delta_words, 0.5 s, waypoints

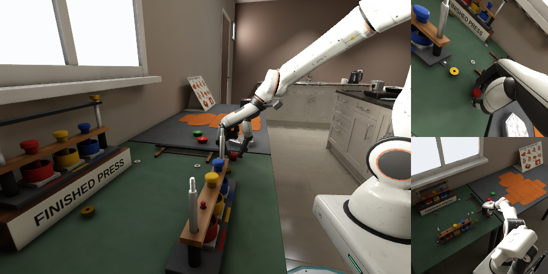R 108 308 703, 0 100 0, -100 0 8, 22, tips 22 42 176, 34 86 177, 9 85 177, -14 57 88, -30 57 79. Base. Camera 337, 0 33 95, 100 0 0

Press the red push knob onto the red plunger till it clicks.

R up 4 close 15t501521494i498489497m499489495r499501494l500501496
